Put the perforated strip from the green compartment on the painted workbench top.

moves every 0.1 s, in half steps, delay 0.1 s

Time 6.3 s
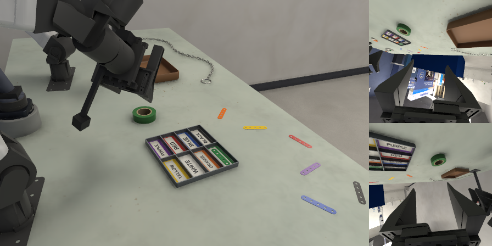C532 R480568397528561574406502534075 L456564469570564470532510594075

R565512480466474497500
R568512480465474496500
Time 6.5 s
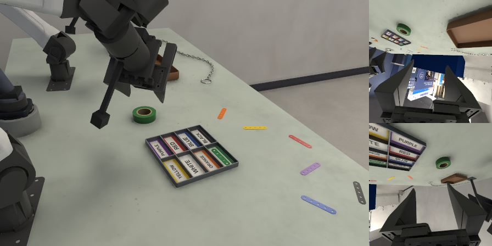C532 R487569396522569569403506524075 L456564469570564470532510594075

R567514479465474496500
R565516480466474497500
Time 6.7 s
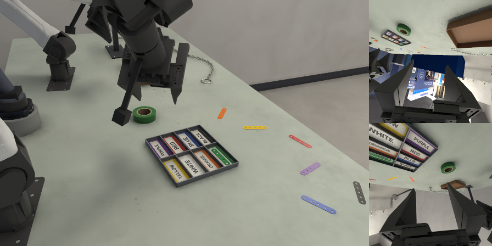C532 R493570394517576563402511514075 L456564469570564470532510594075

R567518479465474498500
R565518480466474497486
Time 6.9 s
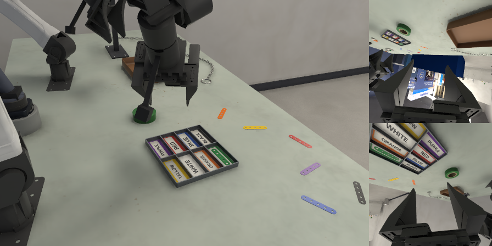C532 R500572392513583555401513504075 L456564469570564470532510594075

R564520479466474497500
R564524479466474497483
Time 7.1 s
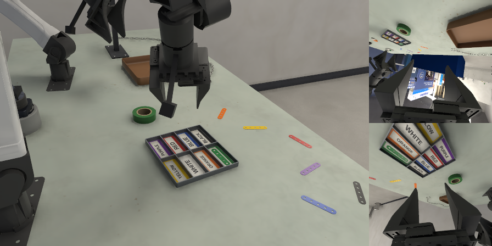C532 R506574391509588547401514493061 L456564469570564469532510594075

R564528479466474497500
R561530479466474497486
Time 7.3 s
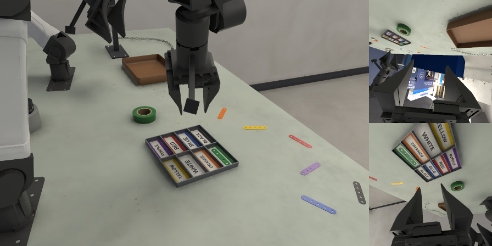C532 R513576389507593537403514482047 L456564469570564469532510594075

R557536480466474497500
R552546482466472497486
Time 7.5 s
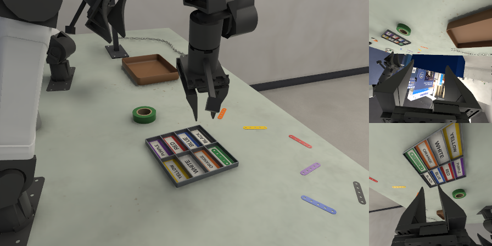C532 R520580387505597524406513469022 L456564469570564470532510594075

R541550482466472497500
R526546486466474497500
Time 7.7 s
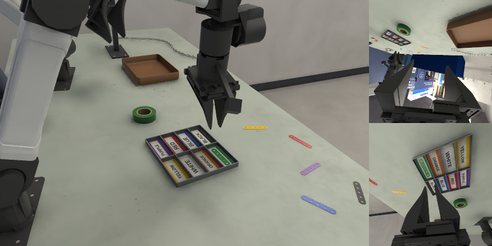C532 R523584385504599516408510462019 L456564469570564469532510594075

R513540493475480497500
R504534499486488500500
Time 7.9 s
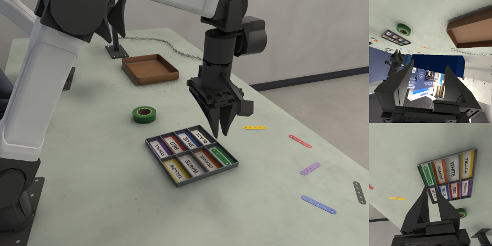C532 R524589385505600506412507453019 L456564469570564469532510594075

R501526499
R500520500
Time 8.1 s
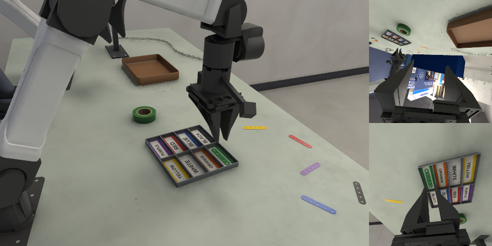C532 R525590384505600506412507453019 L456564470570564470532510594075

R497516500
hold
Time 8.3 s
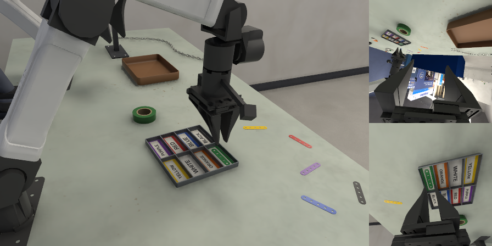C532 R524591385505600506412507453019 L456564469570564469532510594075

hold
hold
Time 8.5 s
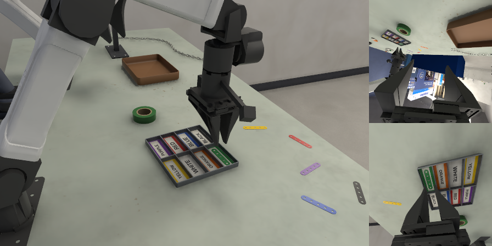C532 R524591384504600506412506453019 L456564469570564470532510594075

R503516503499498499500
R506528506497498497500
R504536504496498499500
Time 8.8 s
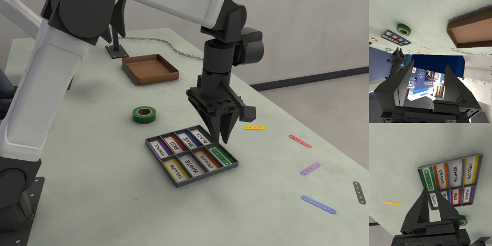C532 R525593385505600505412507452019 L456564469570564469532510594075

R501536501
R500530500
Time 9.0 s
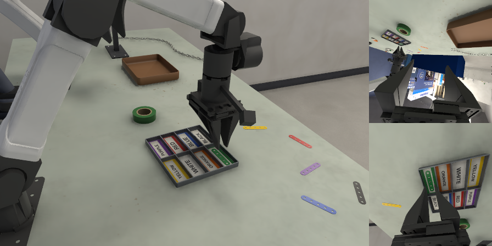C532 R525596385506600504413507452019 L456564469570564469532510594075

R500524500
R500516500
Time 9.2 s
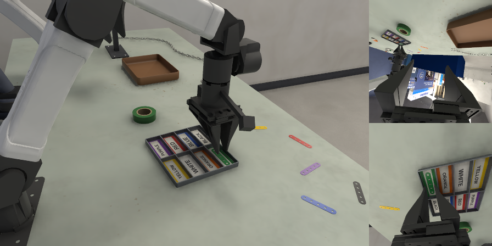C532 R525598385506600504413507452019 L456564469570564470532510594075

hold
hold
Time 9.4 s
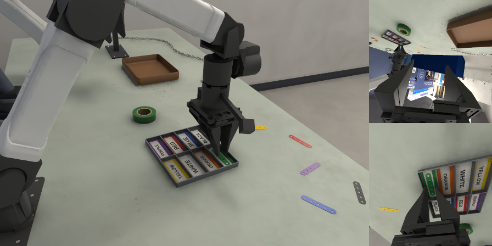C532 R525599385506600504413507452019 L456564469570564469532510594075

R497512500
R499518501
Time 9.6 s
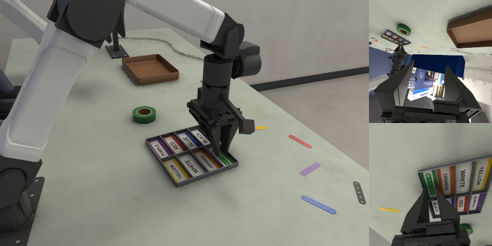C532 R525599386506600504413507452019 L456564469570564470532510594075

R500520500
R500518500
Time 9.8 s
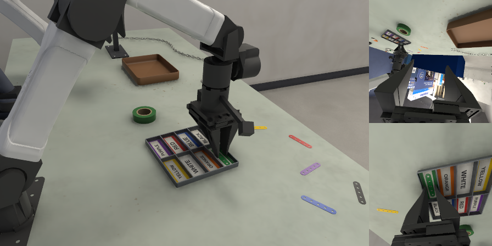C532 R526601386506600504413507452019 L456564469570564469532510594075

R500516500
R500518500500500500493
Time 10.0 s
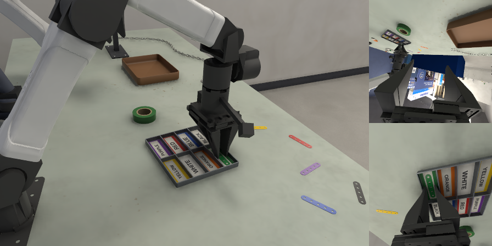C532 R526601385506600504413507452019 L456564469570564470532510594075

R499520501
hold
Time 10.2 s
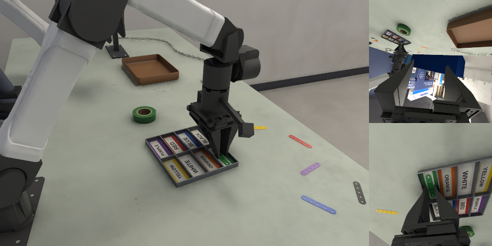C532 R526601385506600505413508452012 L456564469570564470532510594075

R497520500499498501496
hold
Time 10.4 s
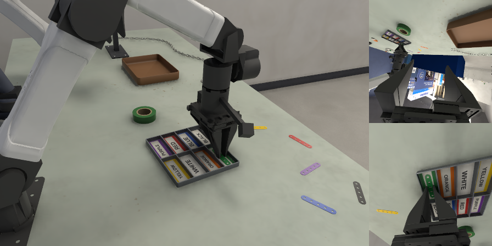C532 R526601385506600505413508452012 L456564469570564470532510594075

R497520503499500501496
hold
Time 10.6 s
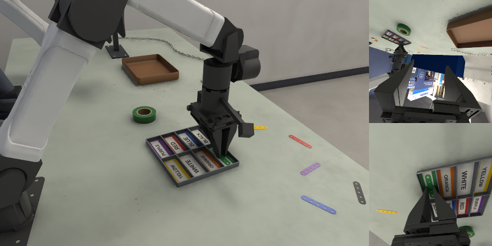C532 R526601386506600504413508452011 L456564469570564470532510594075

R499520499499500501500
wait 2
R499504499
R500486500
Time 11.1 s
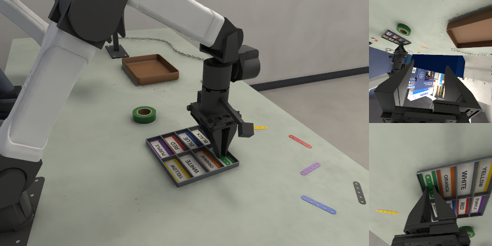C532 R526601385506600504412508452011 L456564469570564470532510594075

R499464504
R504450504
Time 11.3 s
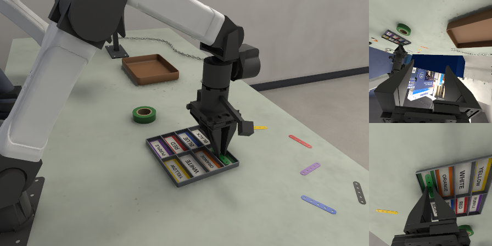C532 R525598385505600503413506452011 L456564469570564470532510594075

R506458503
hold
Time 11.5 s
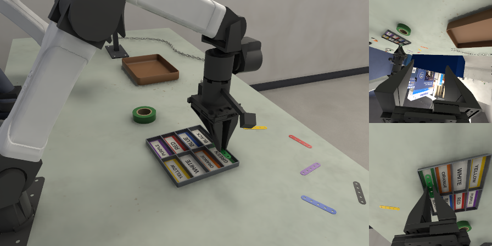C532 R526595385505600503412505452011 L456564469570564470532510594075

hold
hold
